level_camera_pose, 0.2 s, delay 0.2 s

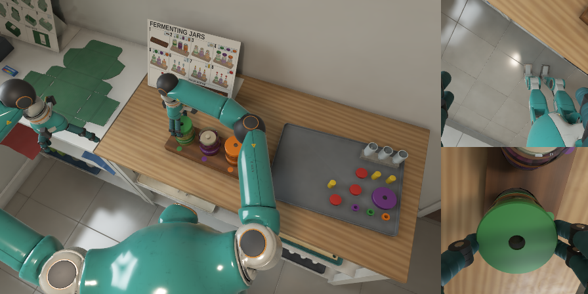R -215 953 596, 0 100 0, -23 0 -97, 71, tips 0 -43 145, 12 46 146, -12 45 146. L -504 747 415, 0 100 0, 99 0 12, 126, tips 0 75 145, 12 -74 147, -12 -74 147. Base. Camera 1088, -6 89 46, 100 7 0
R446738399500600500477500403071t500500500i500500500m500500500 L374687354500600500599500512126t500500500i500500500m500500500 B500500500

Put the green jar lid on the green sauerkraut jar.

R447740399500600499417500444057t500538489i500466494m500467494
